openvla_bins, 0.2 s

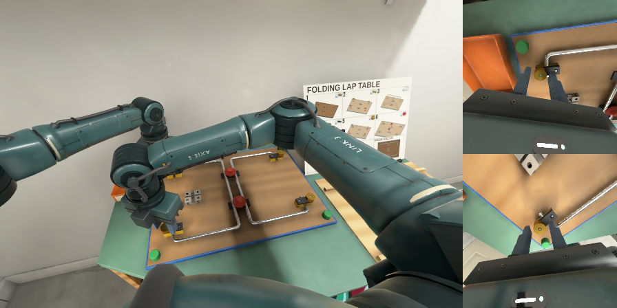R -164 177 437, 1 75 66, 96 18 -22, 36. L -210 49 584, 0 75 66, 99 8 -9, 36. Base. Head -19 41. Camera 472, 0 -75 -66

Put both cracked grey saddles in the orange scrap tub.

129 123 123 128 127 127 83 128 128 128 128 128 128 83 128 128 128 128 128
